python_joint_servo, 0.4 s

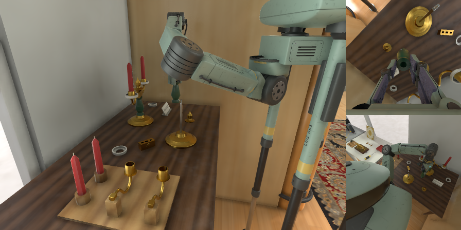R joints -30 107 63 116 -118 -105 -42, 545 -204 235, 0 -1 -100, 79 62 -1, 32. Torso joints 612. Base. Camera 567 716 440, -1 -92 -38, -100 1 0
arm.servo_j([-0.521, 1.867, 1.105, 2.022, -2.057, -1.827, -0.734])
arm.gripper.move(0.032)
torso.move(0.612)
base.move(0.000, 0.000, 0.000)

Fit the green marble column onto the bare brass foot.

arm.servo_j([-0.787, 1.913, 0.980, 2.054, -2.180, -1.887, -0.560])
arm.gripper.move(0.023)
